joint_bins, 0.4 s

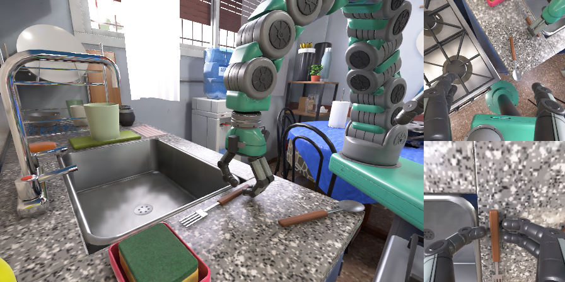R joints -16 12 -8 21 16 20 -112, 582 26 152, -1 0 -100, -64 77 0, 24, tips 0 -21 129, 12 20 130, -12 20 130. L joints -2 -10 0 35 1 17 94, 349 203 338, 34 -1 -94, 4 -100 3, 126, tips 0 75 145, 12 -74 147, -12 -74 147. Camera 688 414 384, -9 -95 -29, -100 9 2

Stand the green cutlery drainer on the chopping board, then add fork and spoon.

127 129 128 129 128 126 128 48 128 128 128 128 128 128 128 128 128 128 128 128 128 128 128 128 255 128 128 128 128 128 128 128 128 128
